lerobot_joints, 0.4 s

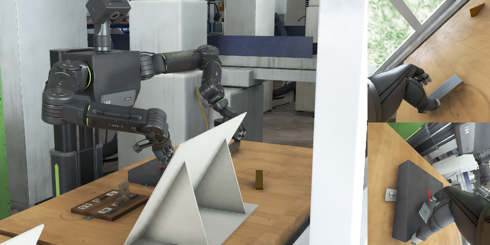R joints 75 52 -85 86 125 -76 -124, 498 -193 52, 27 31 -91, -76 64 0, 58, tips 13 -10 103, 13 85 105, 6 36 62, -9 34 55, -18 32 50. L joints 107 65 -125 128 44 -64 89, 476 260 67, 0 0 -100, -98 -20 0, 44, tips 12 -11 104, 18 -67 106, 3 -68 105, -10 -68 102, -23 -69 92. Torso joints 739. Base. Camera 1479 -1513 525, -56 81 -19, 82 57 -1
{"right_j1.pos": 74.8, "right_j2.pos": 52.5, "right_j3.pos": -85.3, "right_j4.pos": 85.6, "right_j5.pos": 124.6, "right_j6.pos": -75.7, "right_j7.pos": -123.5, "right_grip.pos": 72, "right_thumb_x.pos": 12.7, "right_thumb_y.pos": -10.1, "right_thumb_z.pos": 103.4, "right_index_x.pos": 12.7, "right_index_y.pos": 84.9, "right_index_z.pos": 105.2, "right_middle_x.pos": 5.5, "right_middle_y.pos": 36.3, "right_middle_z.pos": 62.3, "right_ring_x.pos": -8.6, "right_ring_y.pos": 34.1, "right_ring_z.pos": 54.8, "right_little_x.pos": -18.0, "right_little_y.pos": 32.4, "right_little_z.pos": 49.8, "left_j1.pos": 107.1, "left_j2.pos": 65.2, "left_j3.pos": -125.3, "left_j4.pos": 127.5, "left_j5.pos": 43.5, "left_j6.pos": -63.7, "left_j7.pos": 89.1, "left_grip.pos": 55, "left_thumb_x.pos": 12.3, "left_thumb_y.pos": -11.2, "left_thumb_z.pos": 104.4, "left_index_x.pos": 17.6, "left_index_y.pos": -67.5, "left_index_z.pos": 105.6, "left_middle_x.pos": 3.4, "left_middle_y.pos": -68.0, "left_middle_z.pos": 105.4, "left_ring_x.pos": -10.4, "left_ring_y.pos": -68.4, "left_ring_z.pos": 102.2, "left_little_x.pos": -23.1, "left_little_y.pos": -69.4, "left_little_z.pos": 92.1, "t1.pos": 738.6, "forward.pos": 0.0, "left.pos": 0.0, "turn_left.pos": 0.0}

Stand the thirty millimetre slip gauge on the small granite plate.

{"right_j1.pos": 73.4, "right_j2.pos": 57.8, "right_j3.pos": -84.0, "right_j4.pos": 93.0, "right_j5.pos": 123.9, "right_j6.pos": -65.7, "right_j7.pos": -115.9, "right_grip.pos": 35, "right_thumb_x.pos": 12.8, "right_thumb_y.pos": 2.6, "right_thumb_z.pos": 97.8, "right_index_x.pos": 12.7, "right_index_y.pos": 70.1, "right_index_z.pos": 93.0, "right_middle_x.pos": 5.5, "right_middle_y.pos": 36.6, "right_middle_z.pos": 61.9, "right_ring_x.pos": -8.6, "right_ring_y.pos": 34.1, "right_ring_z.pos": 55.6, "right_little_x.pos": -17.8, "right_little_y.pos": 32.3, "right_little_z.pos": 49.9, "left_j1.pos": 107.1, "left_j2.pos": 65.3, "left_j3.pos": -125.3, "left_j4.pos": 127.6, "left_j5.pos": 43.5, "left_j6.pos": -63.8, "left_j7.pos": 89.2, "left_grip.pos": 55, "left_thumb_x.pos": 12.3, "left_thumb_y.pos": -10.5, "left_thumb_z.pos": 104.4, "left_index_x.pos": 17.6, "left_index_y.pos": -67.9, "left_index_z.pos": 105.6, "left_middle_x.pos": 3.4, "left_middle_y.pos": -68.1, "left_middle_z.pos": 105.3, "left_ring_x.pos": -10.4, "left_ring_y.pos": -68.3, "left_ring_z.pos": 102.2, "left_little_x.pos": -23.1, "left_little_y.pos": -69.4, "left_little_z.pos": 92.1, "t1.pos": 738.6, "forward.pos": 0.0, "left.pos": 0.0, "turn_left.pos": 0.0}
